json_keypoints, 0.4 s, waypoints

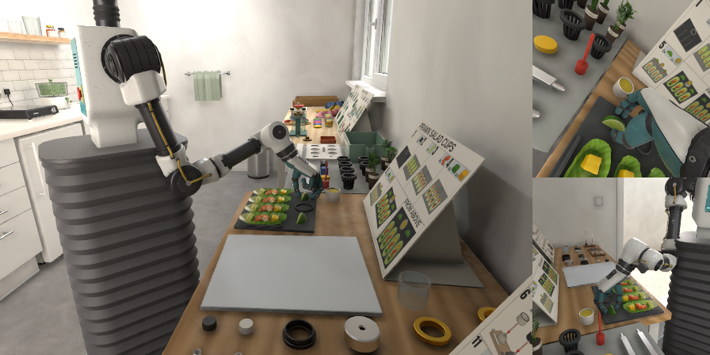R 479 -271 24, -3 3 -100, 73 -68 -4, 29, tips 15 25 125, 24 68 125, 6 70 125, -10 40 66, -22 40 57. Base. Camera -183 -1079 434, 51 80 -32, 84 -54 -2
{"arm": {"points": [482.4, -274.5, 144.0, 461.1, -254.3, 25.1, 497.1, -287.7, 23.1], "thumb": [14.7, 24.9, 124.6], "index": [23.9, 68.3, 125.3], "middle": [6.0, 69.7, 124.9], "ring": [-10.1, 40.2, 65.6], "little": [-22.1, 40.3, 57.5]}, "base": [0.0, 0.0, 0.000]}

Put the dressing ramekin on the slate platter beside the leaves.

{"arm": {"points": [486.6, -276.4, 170.5, 465.4, -256.2, 51.5, 501.3, -289.5, 49.6], "thumb": [14.6, 25.1, 124.6], "middle": [6.0, 68.9, 124.8], "ring": [-10.1, 40.2, 66.0], "little": [-21.9, 40.4, 57.8]}, "base": [0.0, 0.2, 0.000]}
